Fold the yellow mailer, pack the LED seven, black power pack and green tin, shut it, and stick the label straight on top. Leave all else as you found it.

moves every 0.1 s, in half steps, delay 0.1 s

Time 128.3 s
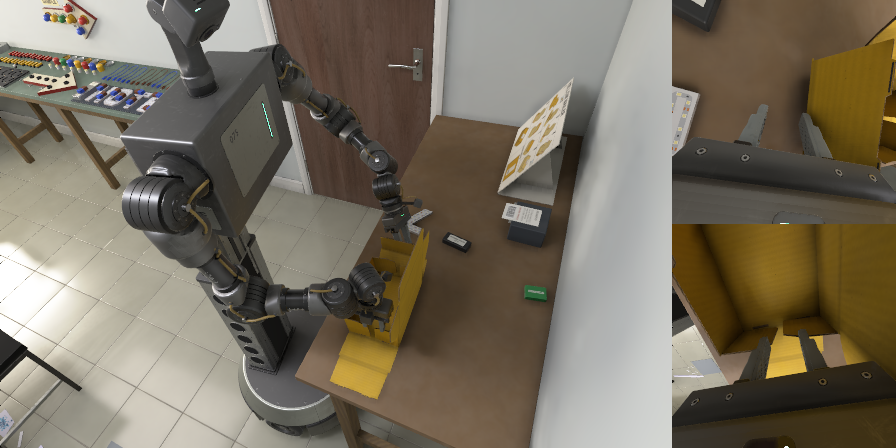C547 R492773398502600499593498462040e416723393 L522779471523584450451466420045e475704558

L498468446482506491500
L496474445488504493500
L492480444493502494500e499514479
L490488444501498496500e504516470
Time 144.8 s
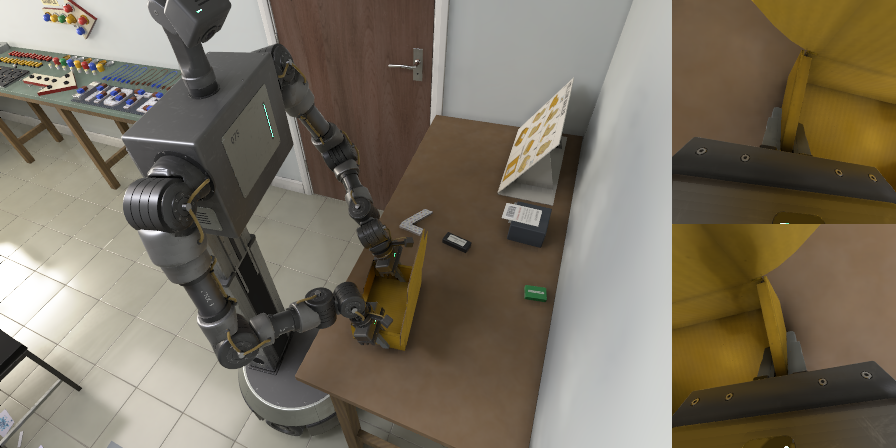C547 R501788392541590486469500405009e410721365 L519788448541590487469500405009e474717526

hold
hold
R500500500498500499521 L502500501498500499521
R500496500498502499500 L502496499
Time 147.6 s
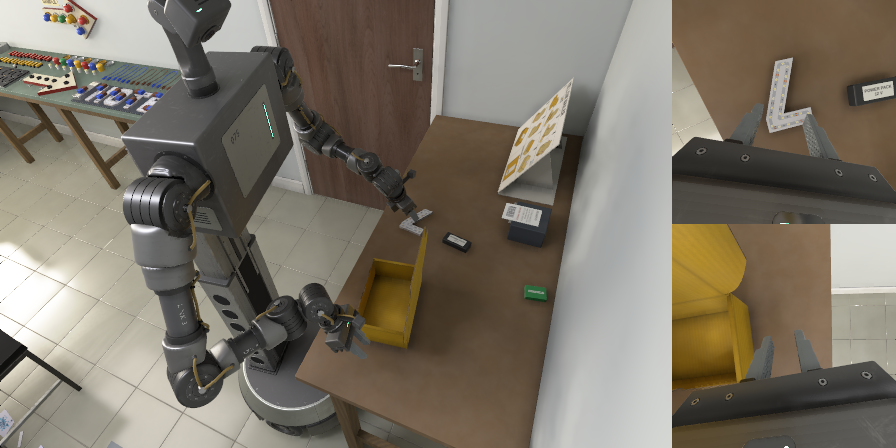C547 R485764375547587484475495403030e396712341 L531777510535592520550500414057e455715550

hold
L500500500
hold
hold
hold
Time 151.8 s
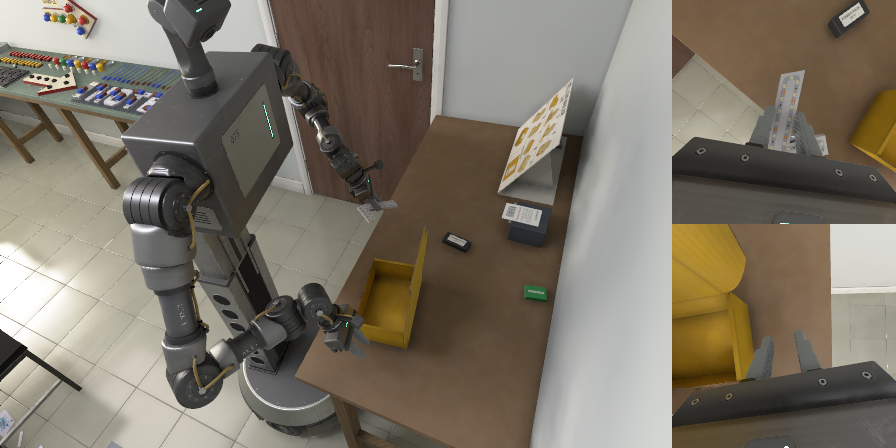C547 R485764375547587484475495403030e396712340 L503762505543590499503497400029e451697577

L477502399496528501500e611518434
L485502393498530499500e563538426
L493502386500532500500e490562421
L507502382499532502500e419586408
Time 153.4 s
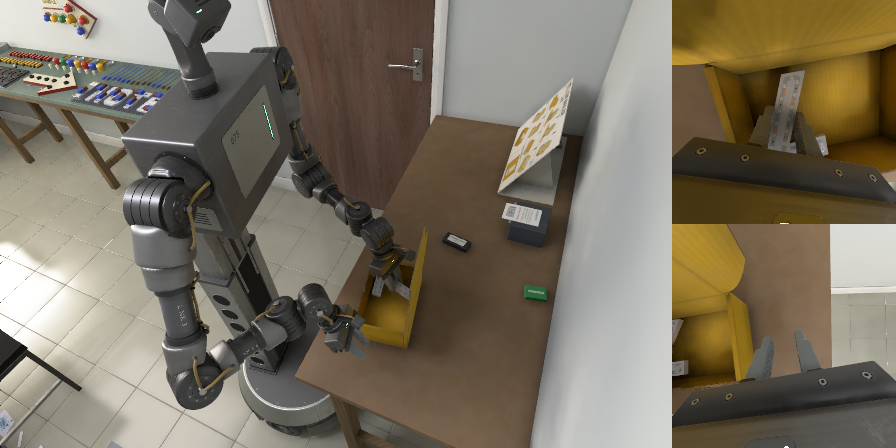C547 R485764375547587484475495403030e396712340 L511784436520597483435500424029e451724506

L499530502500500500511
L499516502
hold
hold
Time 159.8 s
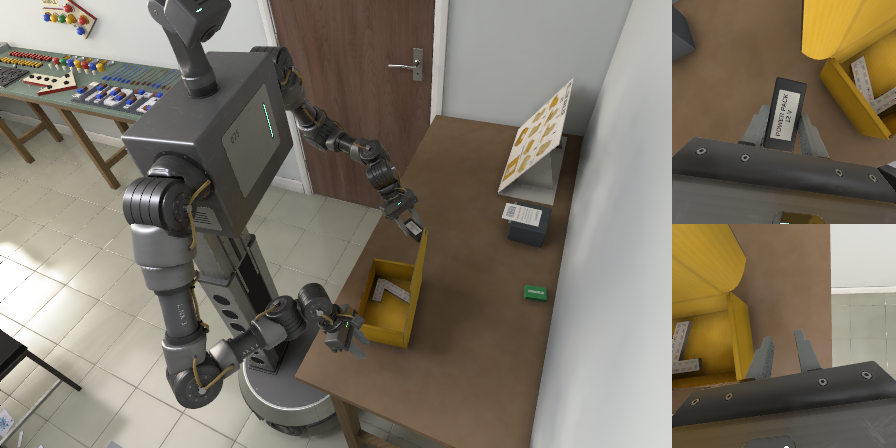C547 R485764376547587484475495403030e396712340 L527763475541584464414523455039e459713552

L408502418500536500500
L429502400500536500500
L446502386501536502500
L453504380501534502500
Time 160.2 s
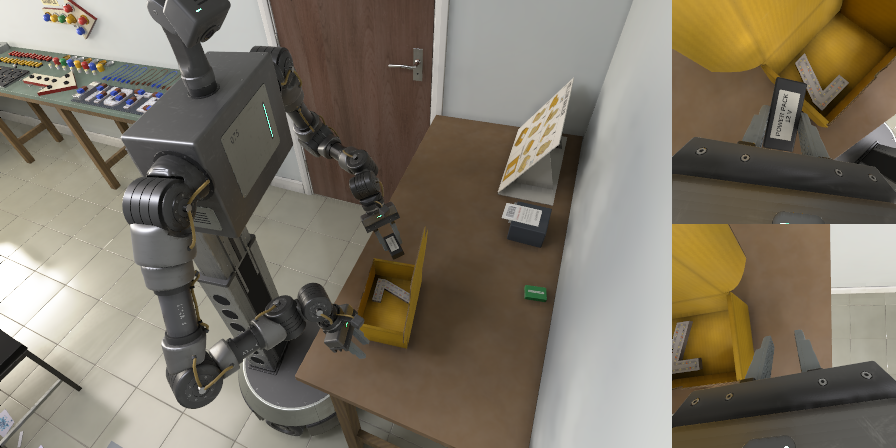C547 R485763376547587484475495403030e396712340 L509763456530584455405524480039e456717545

L455504380502534501500
L455502380500534500500
L455502382500536500500
L456504385501534502500
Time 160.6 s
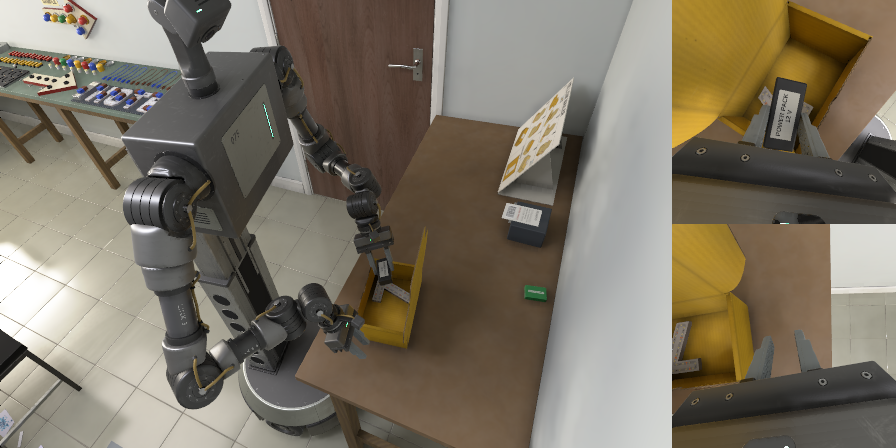C547 R485764375547587484475495403030e396712340 L501764432519584450403523502039e462720527

L461516397505532503500
L471528416512528507500
L483544446521520514500
L491554471530514518500
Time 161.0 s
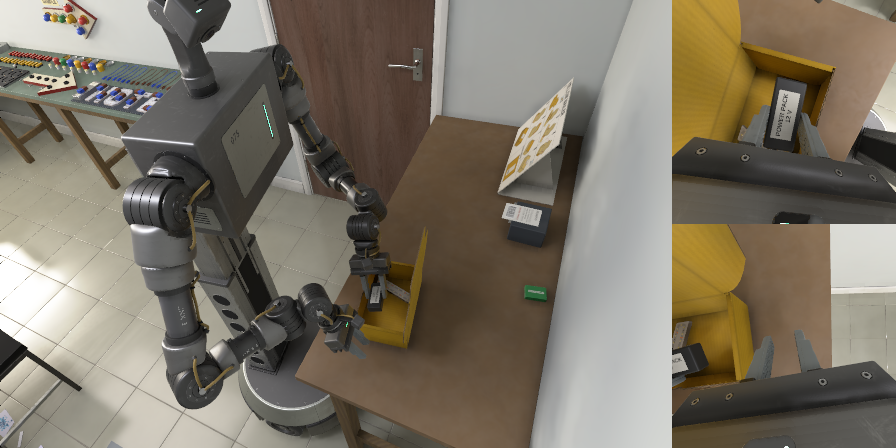C547 R485764375547587484475495403030e396712340 L495769415506589454404518522039e468720508

L497562487536510520500
L498564493537510518500
L499560496524508513500
L499554498511504505500
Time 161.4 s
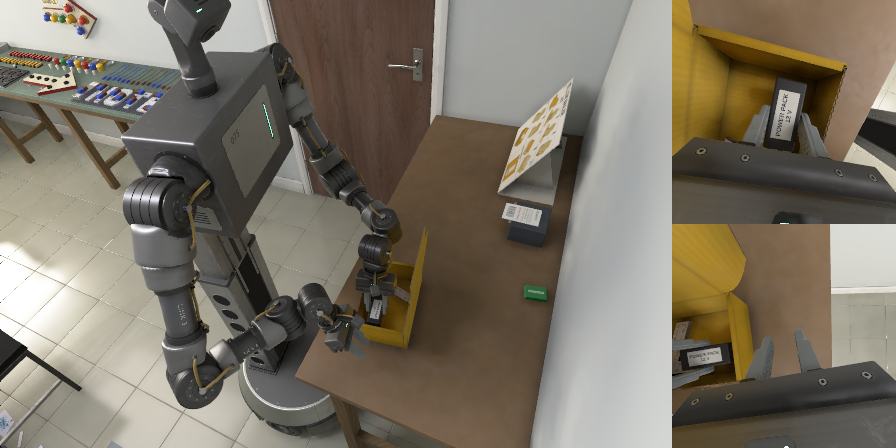C547 R485764375547587484475495403030e396712340 L494782413492596474405500531039e475715491

L499542502
L501530504501498498510
L501516502
hold
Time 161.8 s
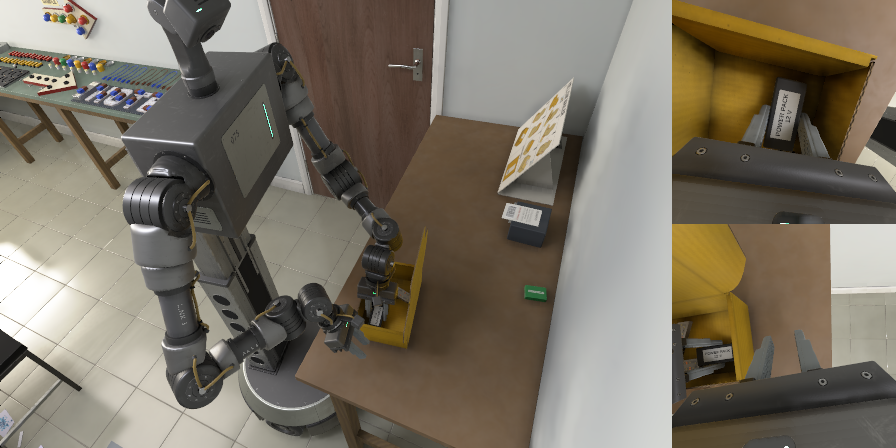C547 R485763376547587484475495403030e396712340 L494788413492597475405500530044e476714491

L500504500500500500500
hold
hold
hold
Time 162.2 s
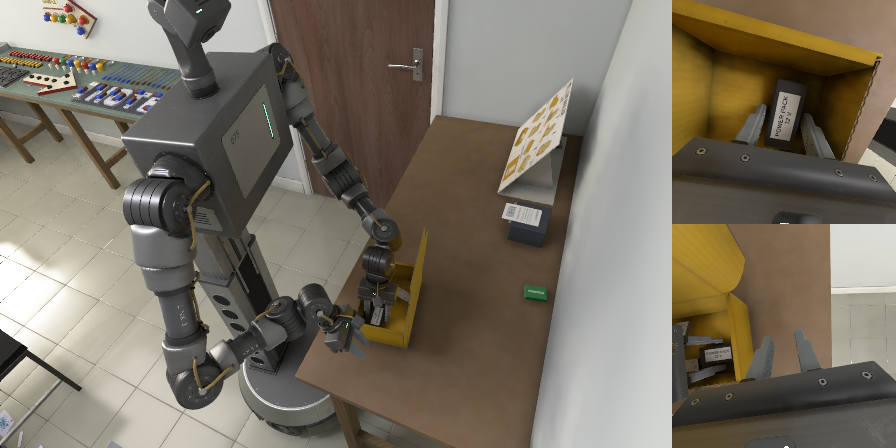C547 R485764375547587484475495403030e396712340 L494788413492597475405500531049e476715491

hold
hold
L503458497496500499500
L505420495489500495500
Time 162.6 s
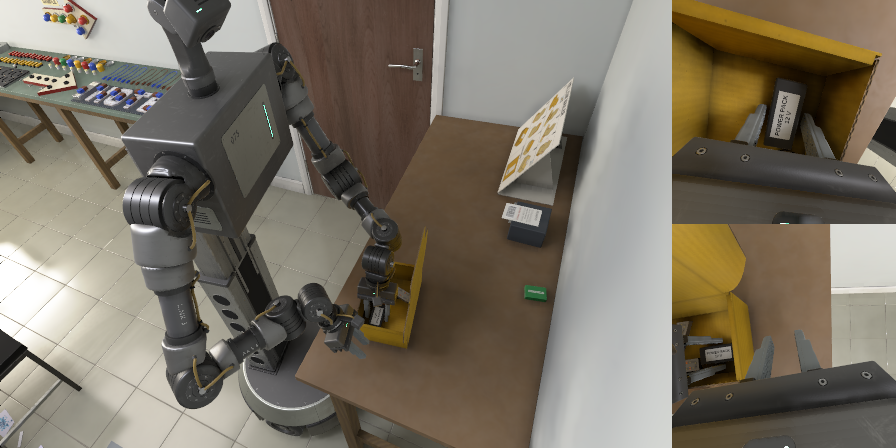C547 R485764375547587484475495403030e396712340 L494788413492597475405500531049e476715491

L509406496479500486500
L508420502470500482500
L510432509464500480500
L512442518466498481500
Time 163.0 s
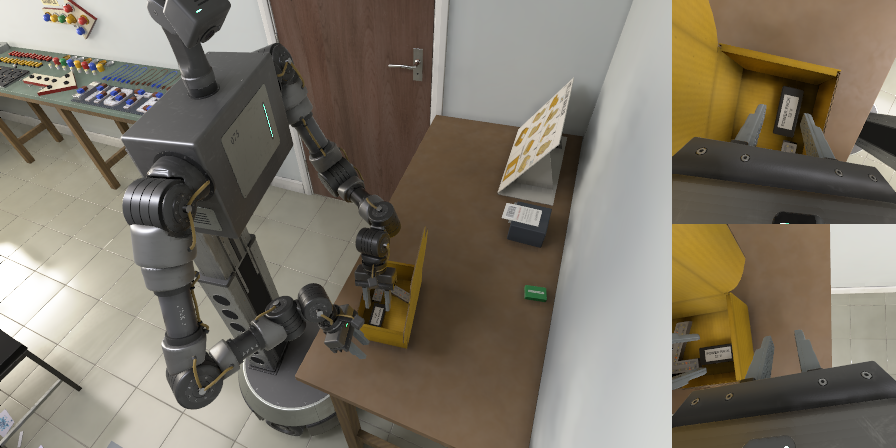C547 R485764375547587484475495403030e396712340 L496770413502591458406516529049e472718502

L517458544476484489500
L525474571487470501500
L531488593494462509500
L533496602495458511500
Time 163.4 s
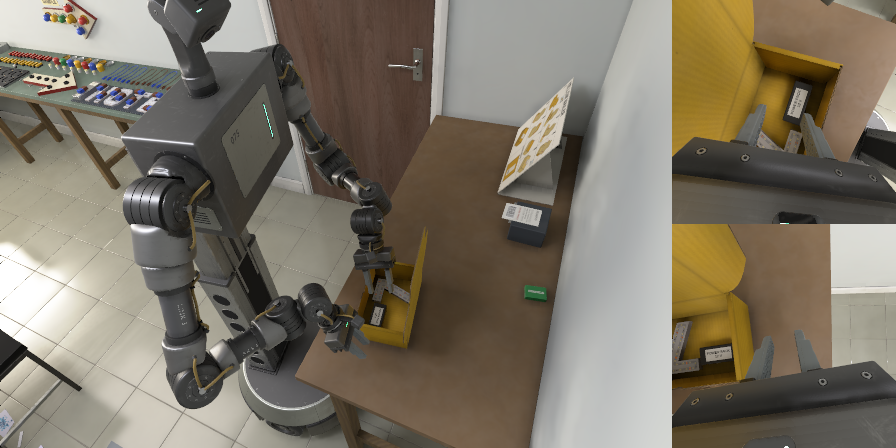C547 R485764375547587484475495403030e396712340 L501764425512585449403520511049e467720519

L534502606495458511500e461502577
L533504608495458511500
L533504608497460512500
L533502608497458512500
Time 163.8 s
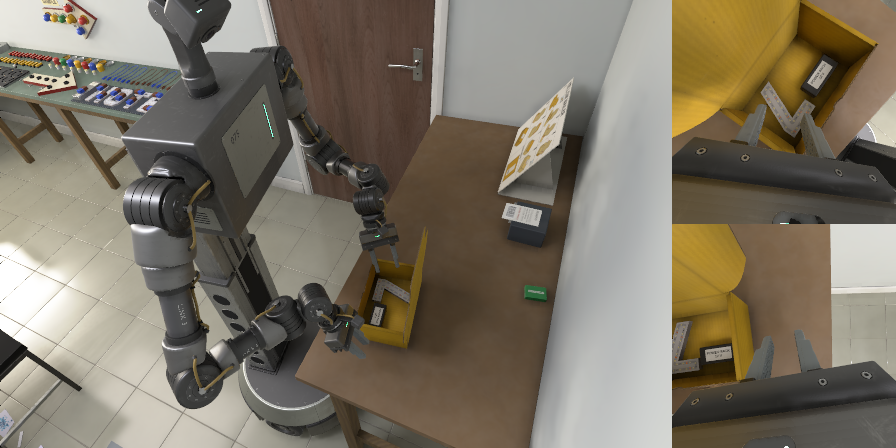C547 R485764376547587484475495403030e396712340 L507764446520585451402513483049e460720534

L534502606497458512500
L534502606497458512500
L534502606497458512500
L536502605497458512500
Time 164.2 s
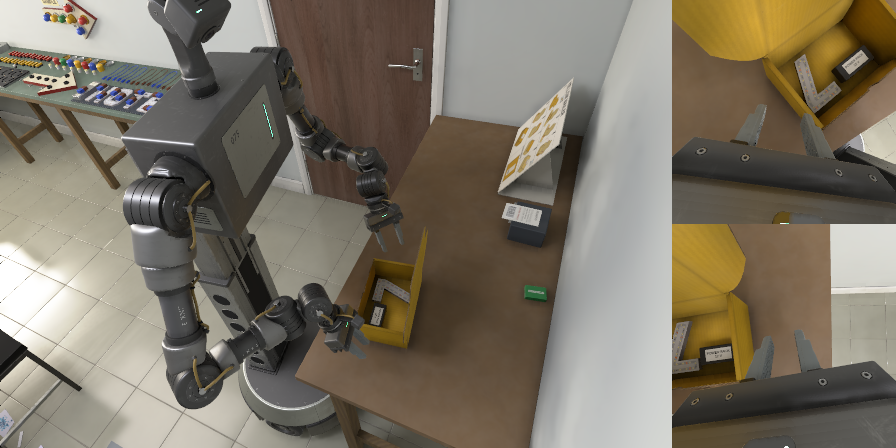C547 R485764375547587484475495403030e396712340 L513764464525586455409505459049e457717544

L548502593498458508500
L562502579498458506500
L577502562499458502500
L588500550500458500500
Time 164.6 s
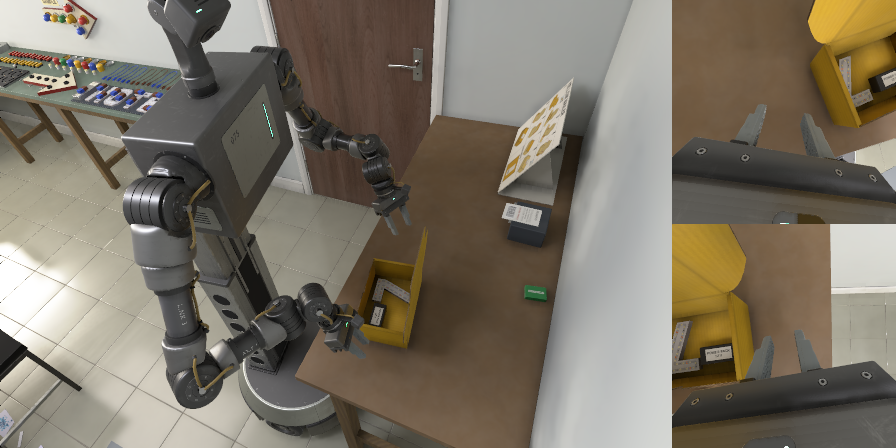C547 R485764376547587484475495403030e396712340 L525765483534586463426500432049e456713553

L594498537500458500500
L599494526499458498500
L606488499496458491500
L612484476493460486500
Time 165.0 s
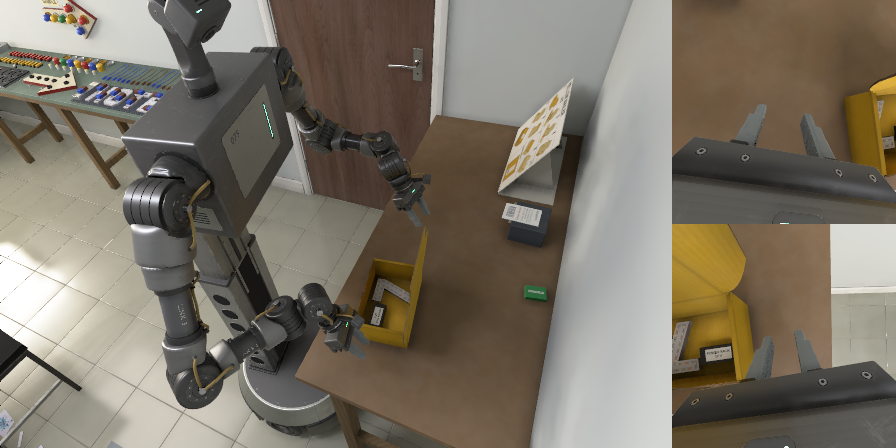C547 R485764376547587484475495403030e396712340 L544764488544585473448500415049e462715547

L615478456492462483500
L607478454494464484500
L573482468497476487500
L531492485
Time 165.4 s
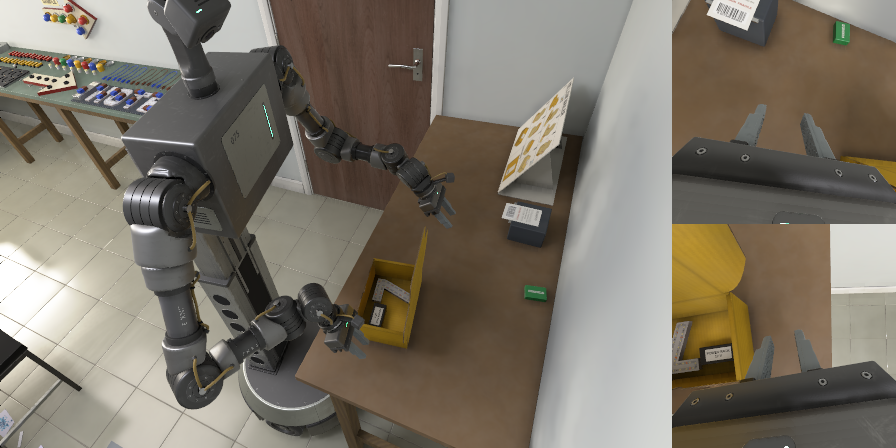C547 R485764375547587484475495403030e396712340 L564761480557580481469500405049e470716536

hold
hold
hold
hold
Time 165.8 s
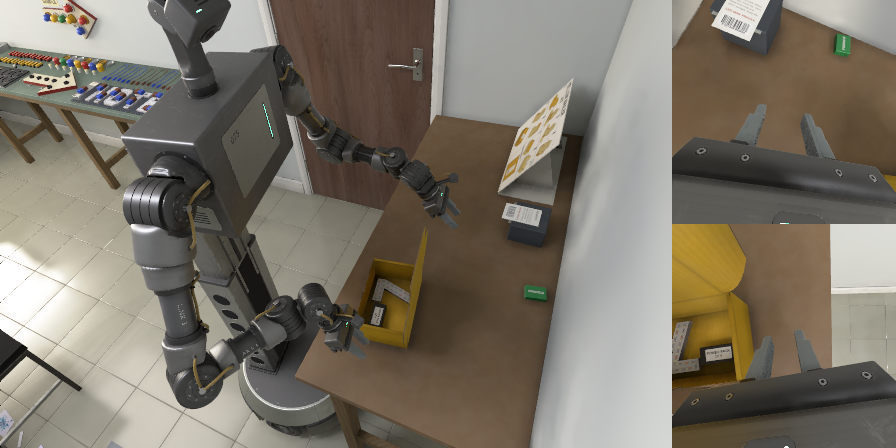C547 R485763376547587484475495403030e396712340 L564760480559579481469500405049e470716536

hold
L501500496
hold
hold
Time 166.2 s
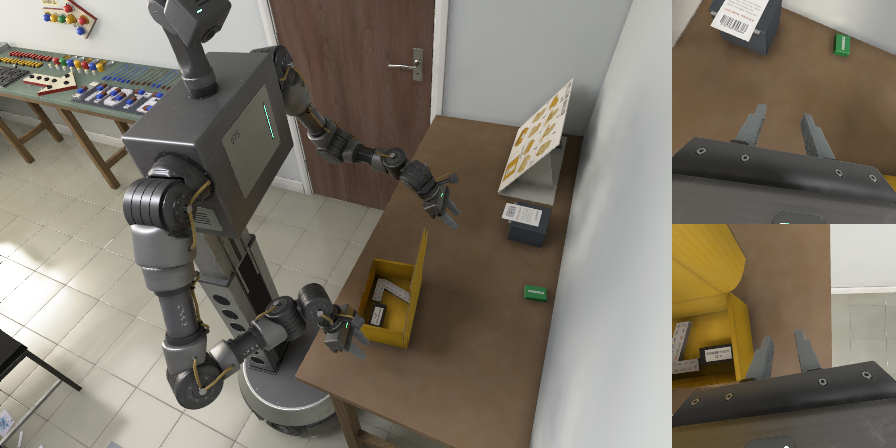C547 R485764375547587484475495403030e396712340 L564760480559579481469500405049e471716536

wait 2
R502500501 L499500502
L499500504500498500500 B500500498
R503498503 L498500506 B500500495
R503500505500498500500 L498500508 B500500492
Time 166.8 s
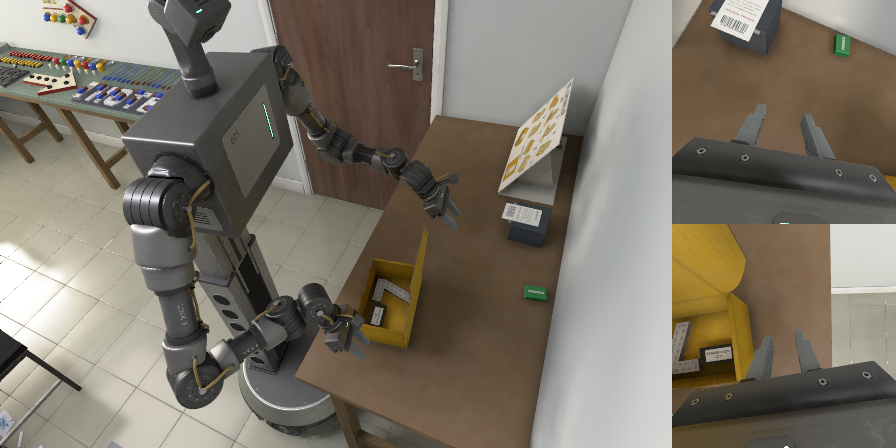C547 R485763375547587484475495403030e396712340 L564760479559579481469500405049e471716536

R505500505 L497500510500498500500 B500500490
R506500508500496500500 L498500516 B500500488
R510500511 L497500520500496500500 B500500486
R513500514500496500500 L497500526500496500500 B500500484
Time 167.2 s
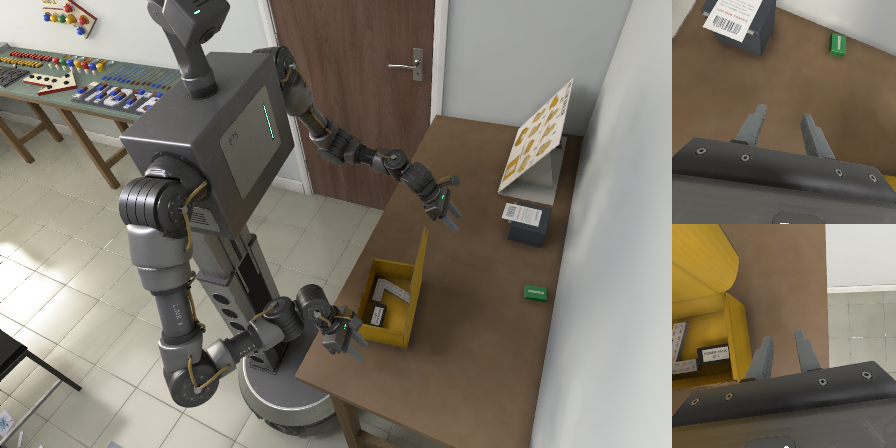C547 R483764374547587483474495404030e392713342 L565760477558579480467500405049e472716535

R516500517500494500500 L496500532500494500500 B500500482
R518498517500492500500 L496500538500494500500 B500500481
R520498520500492500500 L493500542500492500500 B500500480
R523500523500492500500 L493498544500492500500 B500500479
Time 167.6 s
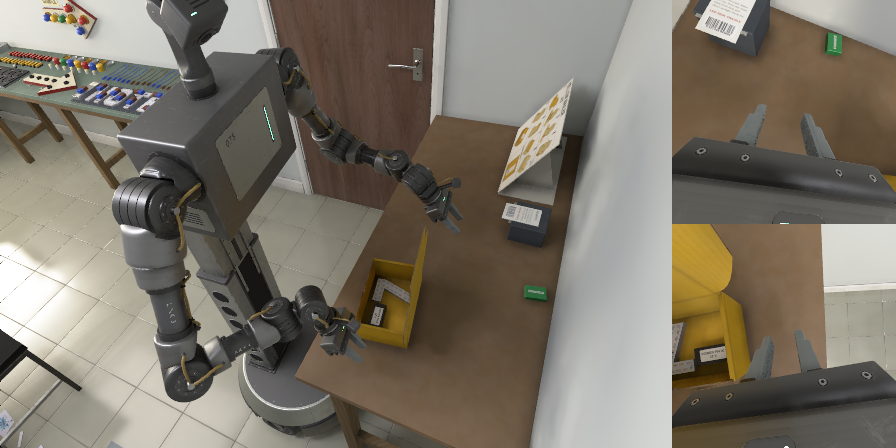C547 R482763373546587482472495404030e388715346 L565760475558579479466500406049e474716535

R524500525500492500500 L493500548500490500500 B500500477
R526500526500492500500 L493500550500490500500 B500500476
R526498526500492500500 L494500554500490500500 B500500476
R528500528500490500500 L491500556500490500500 B500500476
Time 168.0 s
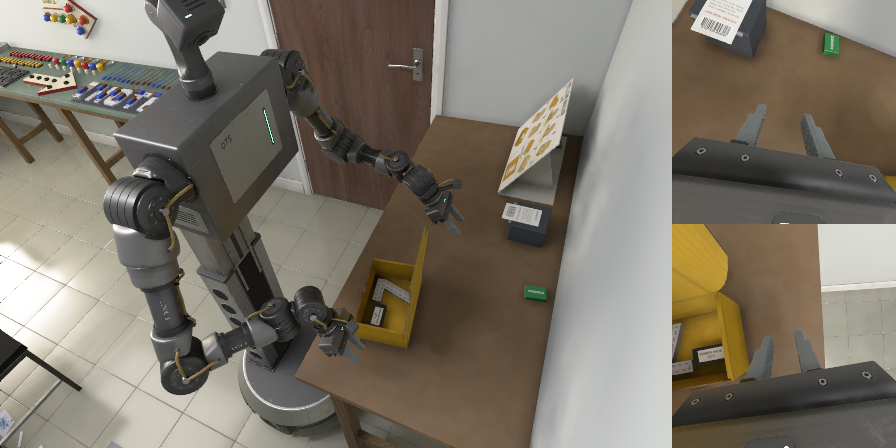C547 R482763372546587482471495404030e385717351 L565760473558579479466500406049e476715535

R528500528500490500500 L493500558500490500500 B500500476
R529500531500488500500 L493500558500490500500 B500500477
R530498529500490500500 L493500558500490500500 B500500477
R530500529500490500500 L493500556500490500500 B500500478
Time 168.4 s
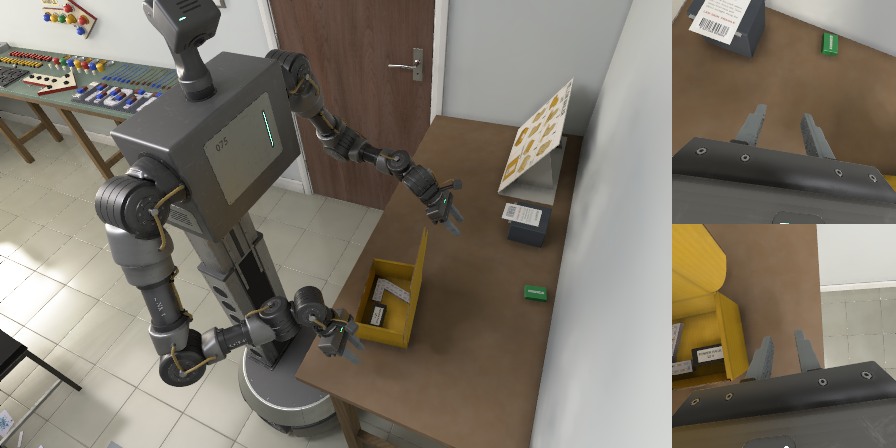C547 R481764372546587482471495404030e383718357 L565760473558579479465500406049e477714537

R528500528500490500500 L494500554500490500500 B500500478
R526500528500490500500 L494500554500490500500 B500500480
R524500525500490500500 L492500552500490500500 B500500481
R524498525500492500500 L493500550500492500500 B500500483
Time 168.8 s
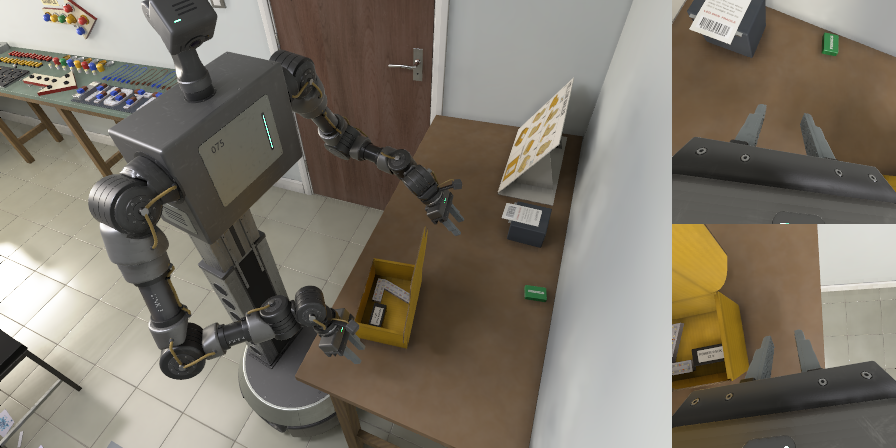C547 R482764372546587482472495404030e382720361 L565760473558579479466500406049e478713538

R523500523500492500500 L493500548500492500500 B500500485
R521500522500492500500 L494500544500492500500 B500500487
R518500519500492500500 L496500538500492500500 B500500489
R516500517 L495500534e491488525 B500500491
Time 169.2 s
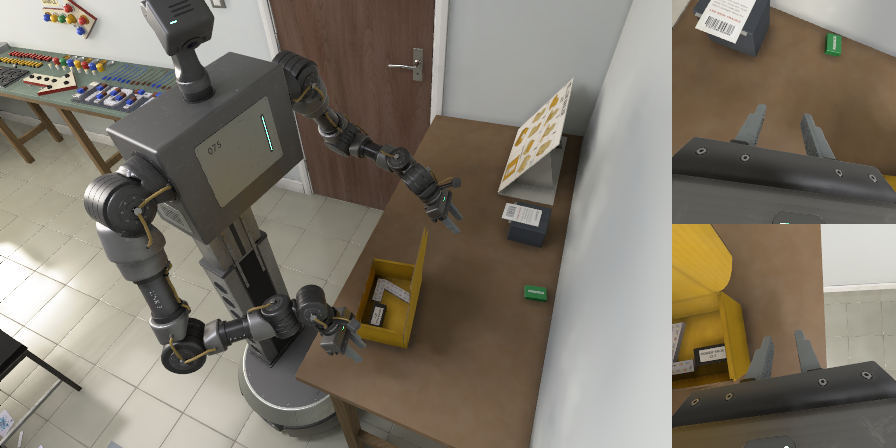C547 R483764373546587482473495404030e382720364 L565760475558579479467500406049e478711540

R515500514501496498500 L497498528500496500500 B500500494
R511500511500496500500 L496500524500496500500 B500500496
R508498508500496500500 L497500518500496500500
R507498506 L498500514
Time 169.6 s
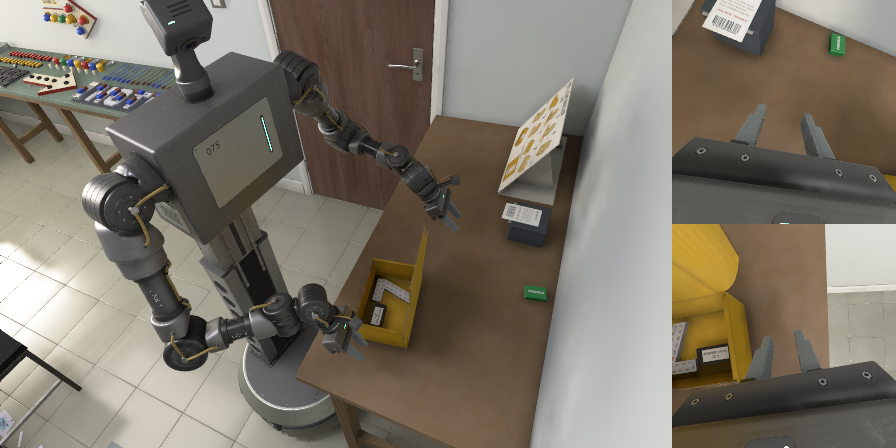C547 R484764374547587483474495404030e383720365 L565760478558579480468499405049e478710542

R505500505500498500500 L497500510500498500500
L498500508
R502500501
hold
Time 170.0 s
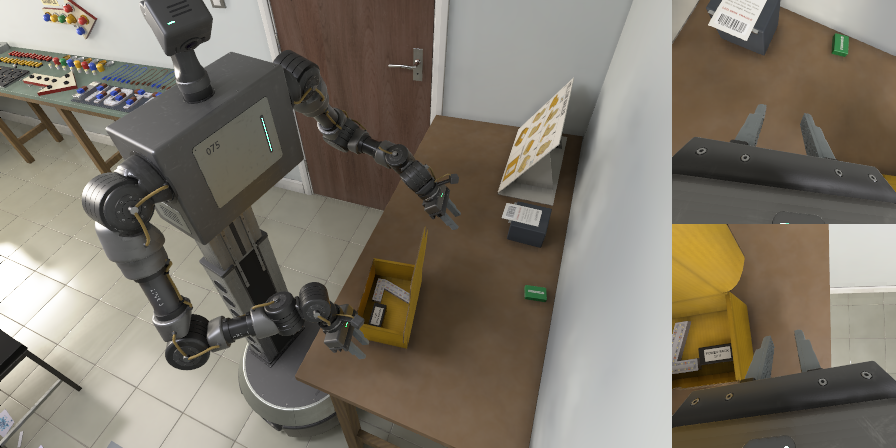C547 R485763375547587483475495403030e384720366 L564760480558579481469499405049e477709543

hold
hold
L527494470501500504521
L555490440502500507500
L576486419504500509500
